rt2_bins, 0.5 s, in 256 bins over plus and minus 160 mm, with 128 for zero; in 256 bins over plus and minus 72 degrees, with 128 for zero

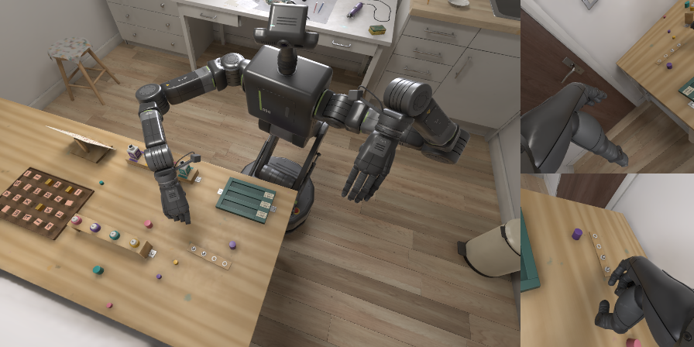R 586 -79 76, -1 0 -100, 63 78 0, 16, tips 17 25 106, 17 69 108, 7 43 74, -10 40 66, -21 39 59. L 350 352 335, 0 0 -100, -100 0 0, 96, tips 15 12 123, 21 -106 124, 4 -106 125, -13 -107 122, -28 -104 102. Base. Camera 793 308 901, -48 -25 -84, -50 87 2

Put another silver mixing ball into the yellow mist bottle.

0 177 204 102 128 128 112 213 128 128 128 128 128 128 128 128 128 128 128 128 128 128 128 128 129 128 128 128 128 0 128 128 128 128 128 128 128 128 128 128 128 128 128 128 128 128 128 128
